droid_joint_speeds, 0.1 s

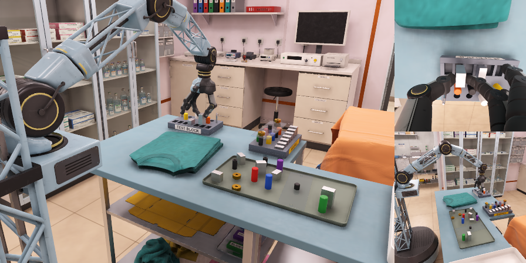R joints 11 54 13 70 -9 58 -89, 895 -39 103, 0 5 -100, -3 100 5, 16, tips 0 -20 175, 30 94 176, 0 19 177, -30 104 173. Torso joints 504. Base. Camera -392 -756 537, 81 47 -34, 50 -86 0

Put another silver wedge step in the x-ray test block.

[0.00, 0.01, 0.00, -0.02, 0.00, 0.01, 0.00, 0.99, 0.000, 0.000, 0.000, 0.000, 0.000, 0.000, 0.000, 0.000, 0.000, 0.000, 0.000, 0.000, -0.001, 0.000, 0.000, 0.00]
